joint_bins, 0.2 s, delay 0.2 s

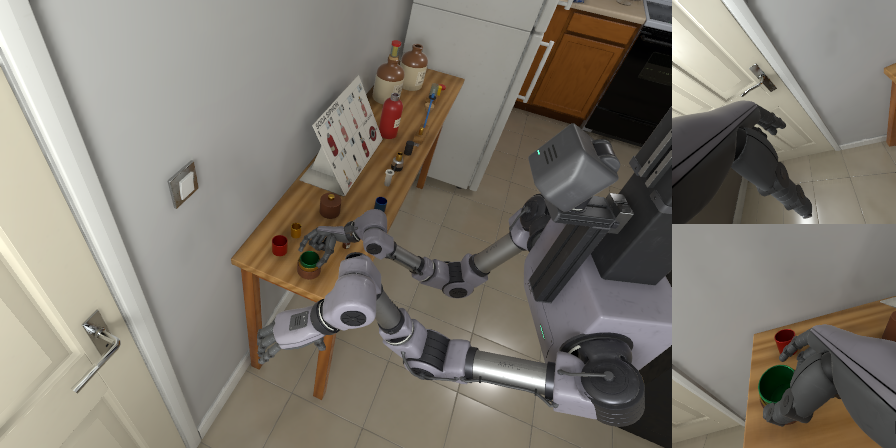R joints 18 3 104 3 -68 64, 626 -267 847, 48 53 -69, 70 -71 -6, 43, tips 15 6 125, 24 86 126, 5 44 74, -11 40 66, -27 37 60. L joints 58 -19 89 -19 -110 0, 628 148 1061, 0 0 -100, -100 0 0, 96, tips 15 12 123, 26 -105 124, 5 -106 125, -16 -106 122, -40 -102 103. Torso joints 416. Base. Camera 582 596 1892, -1 -70 -72, -99 -7 9

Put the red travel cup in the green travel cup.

131 124 121 106 135 151 119 128 128 128 128 129 128 128 128 128 128 128 128 128 128 128 128 128 128 128 128 128 255 128 128 128 128 128 128 128 128 128 128 128 128 128 128 128 128 128 128 128
